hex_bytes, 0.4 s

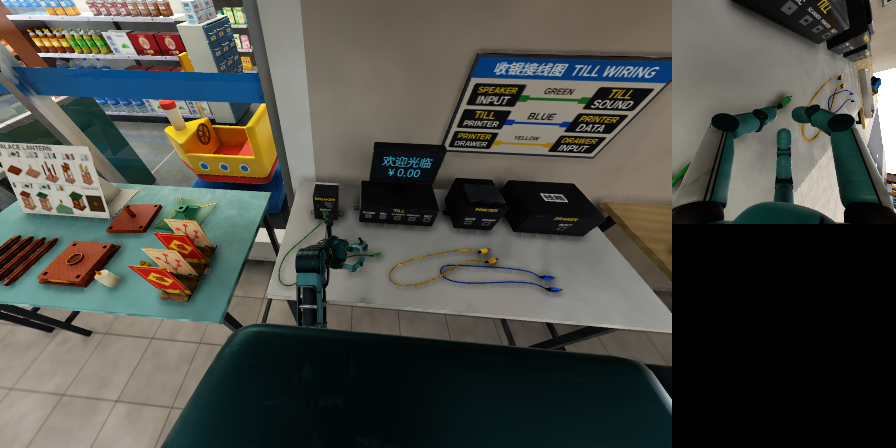R 78 618 398, 77 54 33, 59 -42 -69, 23, tips 0 -20 153, 17 10 152, -17 10 152. Base. Head -85 50. Camera 1488, 0 77 64, 100 0 0

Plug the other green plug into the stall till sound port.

7898CF8766C67438F3D7D800800800800800800800800800800800800800800
